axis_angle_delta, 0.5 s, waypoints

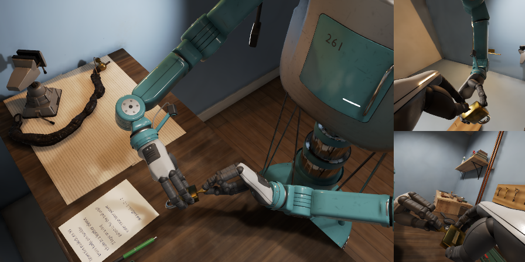R 530 -62 143, -23 58 -78, 48 77 42, 44, tips 14 18 124, 21 76 125, 3 77 125. L 487 -35 147, 88 -43 -19, 1 41 -91, 0, tips 15 -43 124, 16 -53 125, 6 -45 63. Camera 743 241 808, -40 -50 -77, -78 63 0

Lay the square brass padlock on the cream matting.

right position: 0.0 0.0 0.1; rotation: 0.68 0.12 0.72 0.1; gripper: 2.9; thumb: 0.6 3.9 -1.3; index: 0.0 -2.6 -0.7; middle: 0.1 -1.5 -0.4
left position: 1.1 -0.5 -0.4; thumb: 0.6 -2.3 -1.0; index: 0.5 2.3 -1.2; middle: 0.0 0.0 0.0
